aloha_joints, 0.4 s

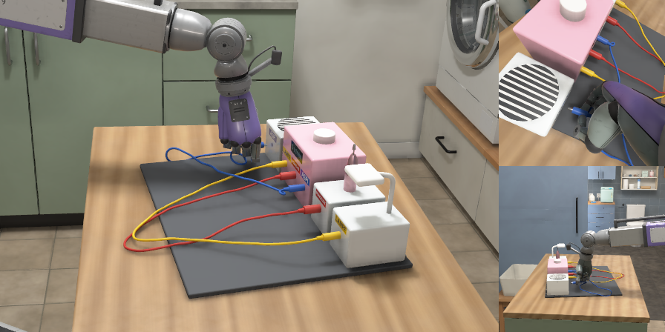R joints 10 82 127 -2 -71 81, 697 -90 41, 15 55 -83, 10 -84 -54, 0, tips 17 38 103, 19 59 104, 7 32 70, -8 29 63, -17 31 56. Torso joints 704. Base. Camera 541 -1441 675, 10 89 -44, 99 -9 4
[0.179, 1.423, 0.127, -0.039, -1.238, 1.407, 0.00, 0.017, 0.038, 0.103, 0.019, 0.059, 0.104, 0.007, 0.032, 0.070, -0.008, 0.029, 0.063, -0.017, 0.031, 0.056, 0.704, 0.000, 0.000, 0.000]

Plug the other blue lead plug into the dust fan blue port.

[0.113, 1.404, 0.095, -0.282, -1.148, 1.494, 0.00, 0.018, 0.047, 0.099, 0.021, 0.049, 0.098, 0.007, 0.032, 0.069, -0.009, 0.029, 0.063, -0.016, 0.031, 0.057, 0.704, 0.000, 0.000, 0.000]
